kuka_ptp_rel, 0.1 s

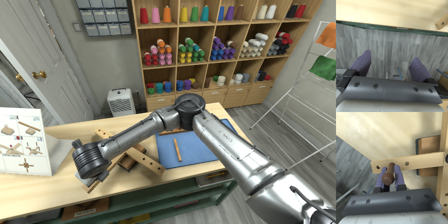R joints 89 25 -95 102 67 -76 -111, 557 -40 968, 37 8 -93, 21 -98 0, 16. L joints 109 49 -102 92 -78 76 2, 596 270 1106, 21 -19 -96, -64 -77 1, 94. Torso joints 393. Base. Camera 217 -61 1469, 50 -54 -67, -73 -68 0

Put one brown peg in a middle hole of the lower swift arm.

R: GRIP(26.6)
